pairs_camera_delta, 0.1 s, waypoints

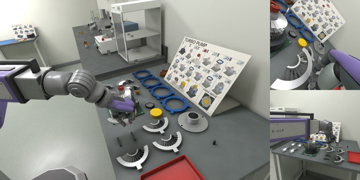R -29 123 563, 15 89 43, 92 -28 26, 0, tips 15 35 121, 16 59 122, 7 32 71, -8 28 64, -17 31 56. Base. Camera 516, -11 -84 -54

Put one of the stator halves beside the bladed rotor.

position x=+7 y=-36 z=+40 rotation rx=+0.3 ry=+0.7 rz=+0.5 thumb thumb_x=+7 thumb_y=+41 thumb_z=-25 index index_x=+9 index_y=-41 index_z=-24 middle middle_x=+0 middle_y=+0 middle_z=+0 ring ring_x=+0 ring_y=+0 ring_z=-1 little little_x=+0 little_y=-1 little_z=+1 | base forward=+0 left=+1 turn_left=+0.0
